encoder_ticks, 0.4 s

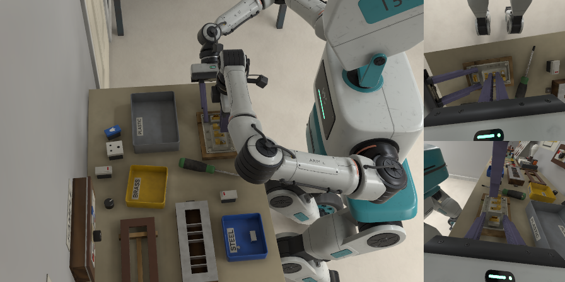R joints 74 64 -86 105 -41 56 -79, 408 -113 29, -9 85 -51, 99 11 0, 50. L joints 107 5 -94 92 -73 87 -88, 389 -47 73, 0 0 -100, -10 99 0, 8. Torso joints 206. Base. Camera 510 872 1243, -6 -59 -80, -100 2 5
2886,2781,1071,3242,1579,2686,1152,50,3263,2109,983,3095,1212,3043,1043,8,206,0,0,2048

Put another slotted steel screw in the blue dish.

2887,2778,1064,3242,1564,2685,1157,50,3283,2177,986,3155,1229,3050,1036,5,204,0,0,2048
